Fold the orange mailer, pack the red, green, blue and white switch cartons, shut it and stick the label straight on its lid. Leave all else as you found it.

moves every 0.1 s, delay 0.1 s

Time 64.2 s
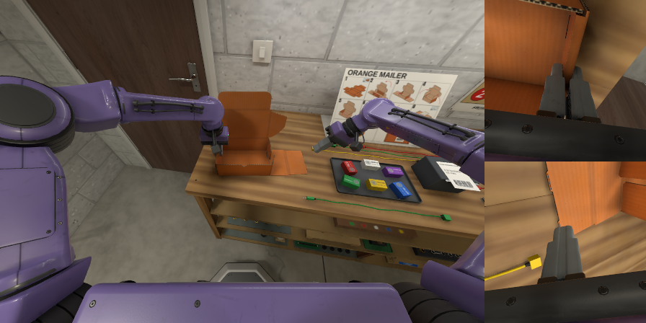C552 R577621359446584508416446499000e623556275 L478624357500600509400500500009e426535295 E500552

hold
hold
R503513498500500505500 L498501500499500498500
R504525497500500509500 L497501500499500496500
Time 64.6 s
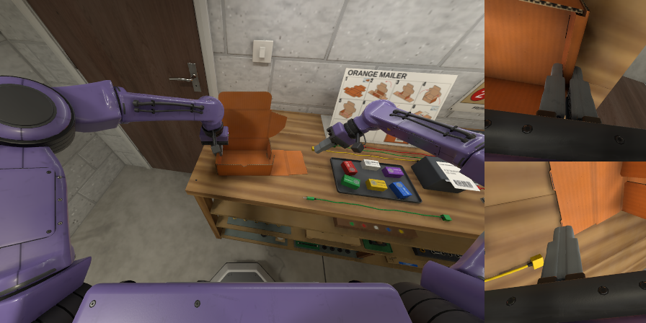C552 R577622359445583508417445499000e624557275 L478624357501600509400501500009e426535295 E500552

R501531496500500511500 L496501500499499494500
R495528497500500509500e502519503 L497501500500500493500
R485521498e500513503 L497501500
R478515499
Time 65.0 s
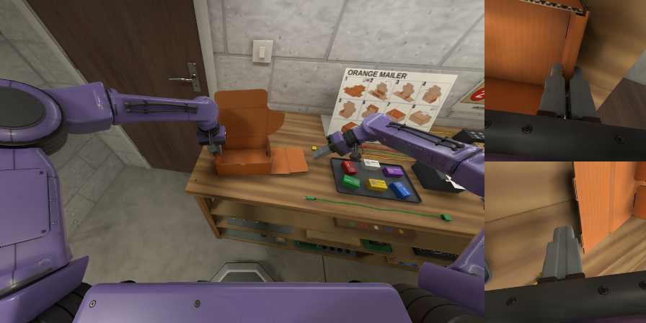C552 R576631358436577508423436499000e625563275 L477624357507599509400508500009e421536295 E500552

R473512499
R473509500
R481507500 L501501500499500502500
R489502500 L502501500499500504500
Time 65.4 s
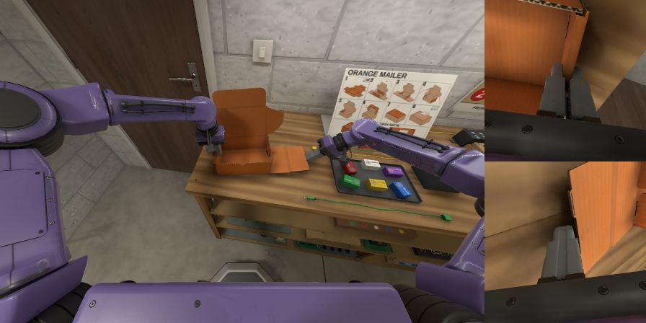C552 R568635358436576508423436499000e623563278 L477624357508599509400508500009e421536295 E500552

R494493500 L503501500500500506500
R494484500 L505501499500500507500e514499504
R493477500 Le510500503
R492476500
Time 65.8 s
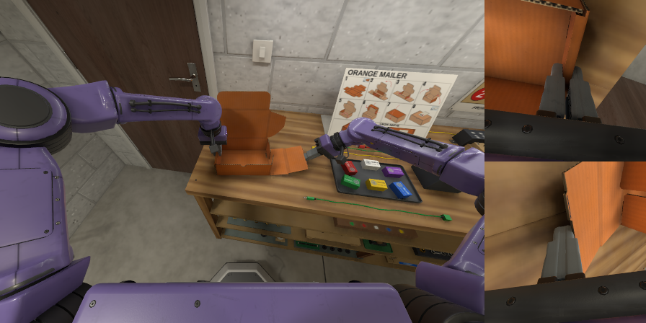C552 R566631358436576508423436499000e623561277 L478624357500600509400500500009e425535295 E500552

R494482500
hold
hold
hold
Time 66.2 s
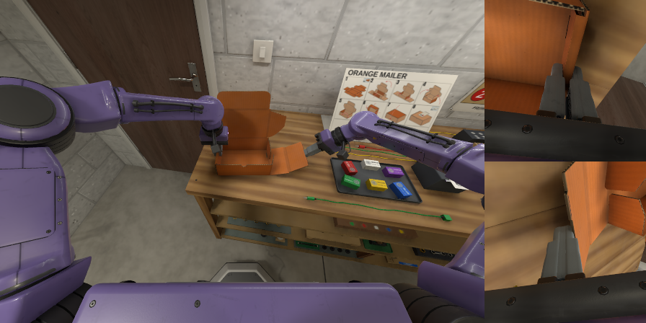C552 R565627358436577508423436499000e623560277 L478624357500600509400500500009e426535296 E500552

L502501500
R500500500
R496495500501501500500
R489486501502502500500 L501501500
R481478502503503500500
